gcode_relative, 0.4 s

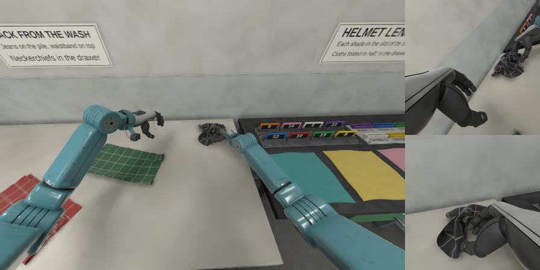R 686 -65 866, 31 68 -67, 91 -41 0, 27, tips 15 26 124, 21 67 125, 4 68 125. L 608 195 987, 28 -13 -95, -86 40 -31, 50, tips 15 -14 124, 21 -79 125, 4 -79 125. Base. Head 0 42. Camera 152 0 1369, 74 0 -67, 0 -100 0

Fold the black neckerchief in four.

T1 G91 G1 X3.6 Y5.7 Z-3.2 A0.0 B0.0 C-0.5 S38.1
T1 M100 (thumb) 0.0 -4.3 0.0
T1 M100 (index) 0.0 4.3 0.0
T1 M100 (middle) 0.0 3.3 0.0
T2 G91 G1 X0.0 Y0.0 Z0.0 A0.0 B0.0 C0.0 S50.0
